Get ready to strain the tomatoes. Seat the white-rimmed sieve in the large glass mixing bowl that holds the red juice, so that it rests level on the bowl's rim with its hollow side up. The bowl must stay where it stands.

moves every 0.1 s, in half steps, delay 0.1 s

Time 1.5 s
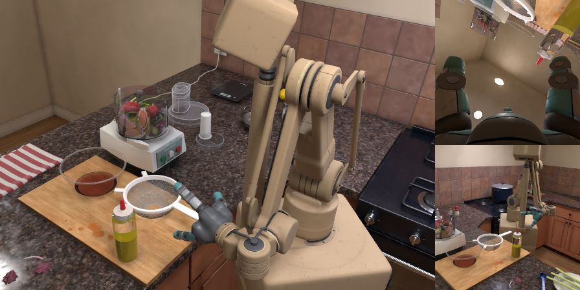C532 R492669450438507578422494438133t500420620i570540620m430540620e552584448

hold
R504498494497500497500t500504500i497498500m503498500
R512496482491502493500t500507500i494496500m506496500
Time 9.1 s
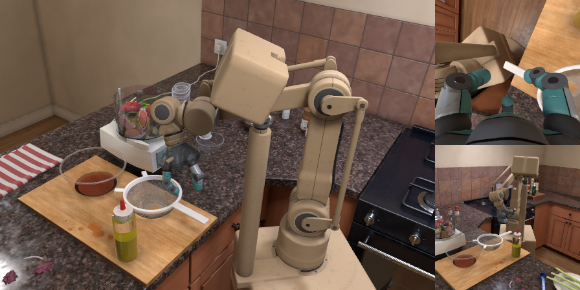C532 R487682487531588465440547565060t500459620i535520620m465520620e572607484

R500526500e504540499
Re502526499
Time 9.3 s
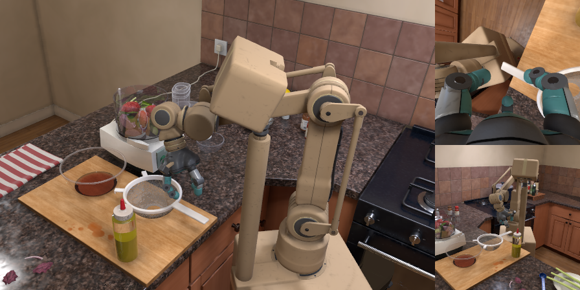C532 R487685487531588465440547565060t500459620i535520620m465520620e573611484

hold
hold
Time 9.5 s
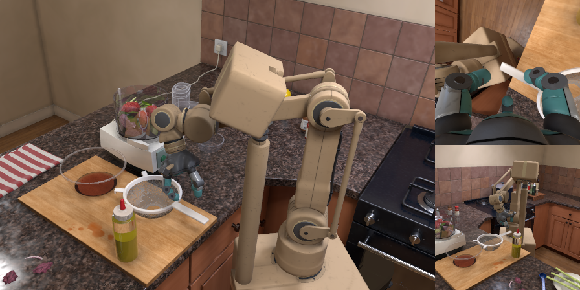C532 R487685487531588465440547565060t500459620i535520620m465520620e573612484

R500502500
hold
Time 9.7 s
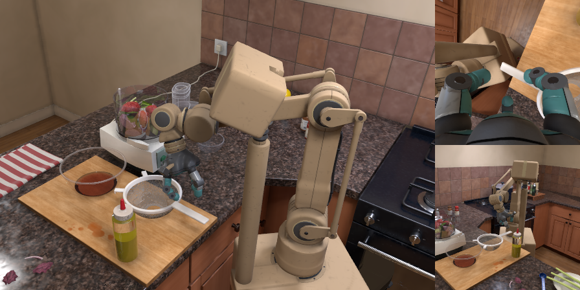C532 R487685487531588465440547565060t500459620i535520620m465520620e573612484

R500502500t500501500i499500500m501500500
R506518500t500505500i496498500m504498500
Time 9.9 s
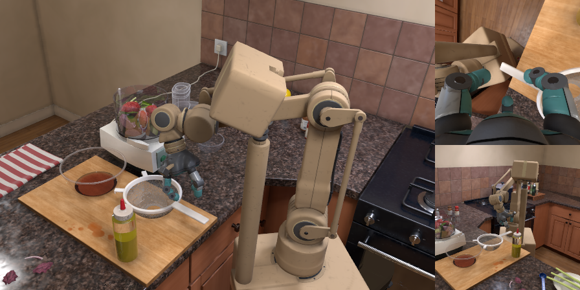C532 R487685487531588465440547565060t500459620i535520620m465520620e573612484

R513538499
R515558501t500505500i496498500m504498500
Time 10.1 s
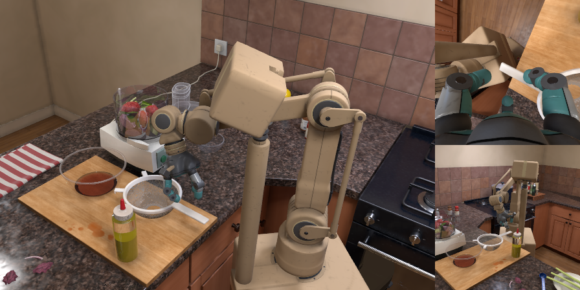C532 R488688487531588465440547565056t500461620i533519620m467519620e573612484

R514572499t500502499i498499499m502499499
R510568498t500506498i493496497m507496497
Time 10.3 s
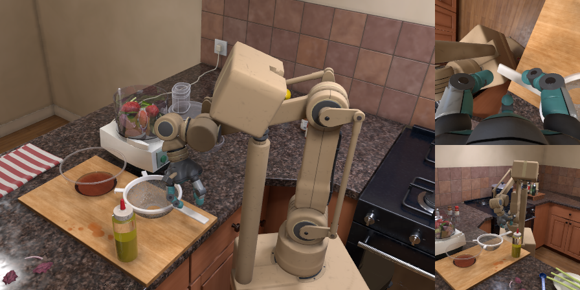C532 R490696487531588465441547565051t500464620i531518619m469518619e571612484

R506554500t500502500i498499500m502499500
R503536501t500502499i497498499m503498499
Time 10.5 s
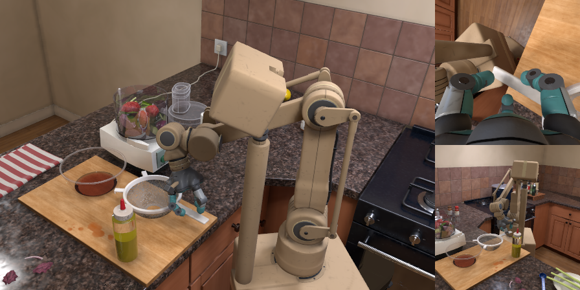C532 R490701487531588465441547565046t500466619i529517618m471517618e570612484

R502522499t500505499i494497498m506497498
R499510496t500499501i501501501m499501501
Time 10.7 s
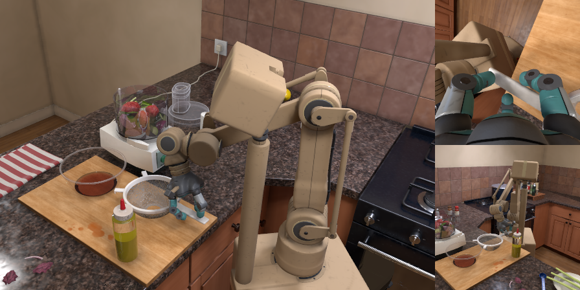C532 R491705487532588465441547565044t500467619i528516618m472516618e568612485

R495502493
R489498487497504499500
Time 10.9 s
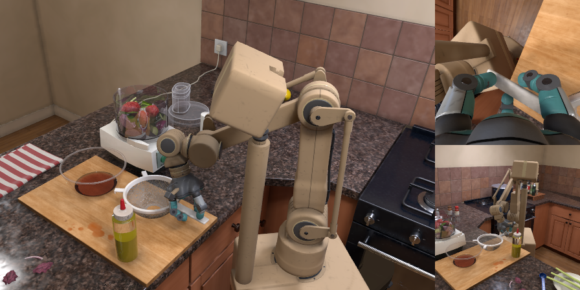C532 R490705487531588465440547565043t500468619i527516619m473516619e567613485

R486498482492508497500
R481498478489514494500
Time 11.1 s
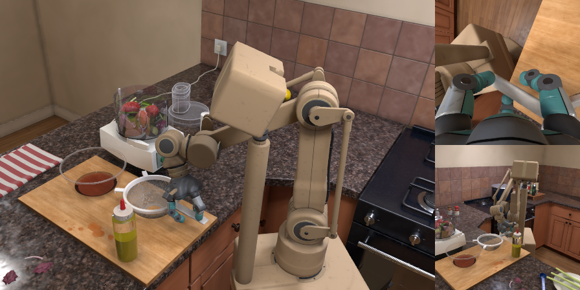C532 R489705485531587462443549566046t500466620i529517619m471517619e566613485

R475498475486518492500
R469498471484520491500
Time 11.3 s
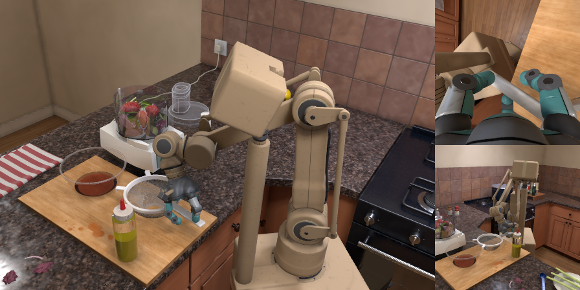C532 R486705482531584457448553567047t500466620i529517619m471517619e563613486

R467498470482520492500
R464496473482520492500
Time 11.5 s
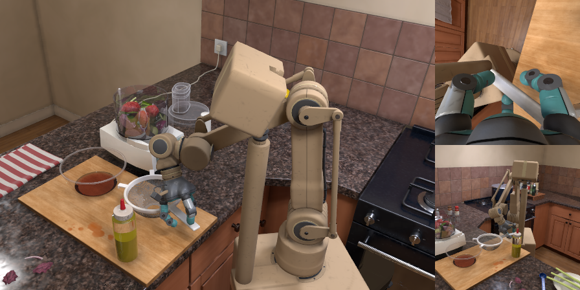C532 R483705479531581449455559567047t500466620i529517619m471517619e559614487

R463498476484520491500
R464498480484518493500
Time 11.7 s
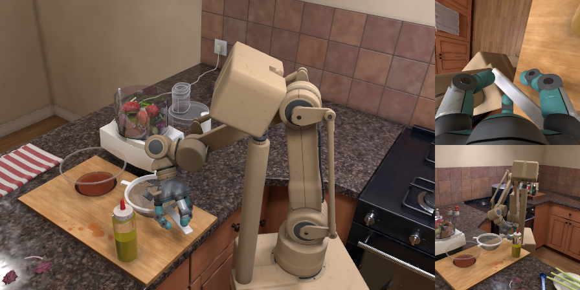C532 R479705476529576443462564566047t500466620i529517619m471517619e555615488

R468498483487516494500
R476498488490514495500
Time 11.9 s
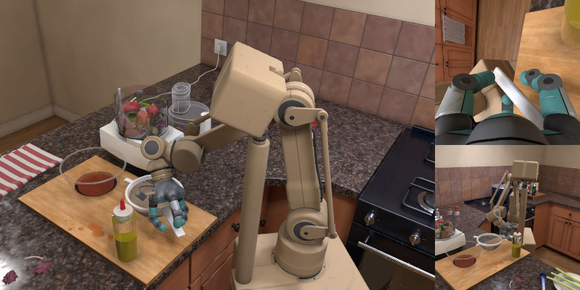C532 R475704474528573437467568565047t500466620i529517619m471517619e551615489

R482500492492510497500
R488500496495506498500
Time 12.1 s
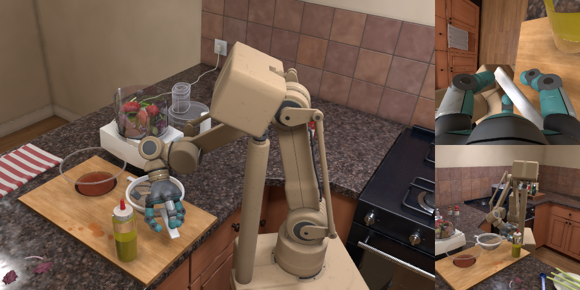C532 R474704473526571435470570565047t500466620i529517619m471517619e550616489

R492500497496504500500
hold
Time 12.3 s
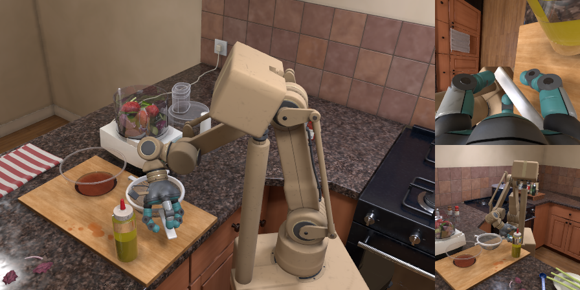C532 R472704473526570433472572564047t500466620i529517619m471517619e549616489

hold
R502504506501502497500
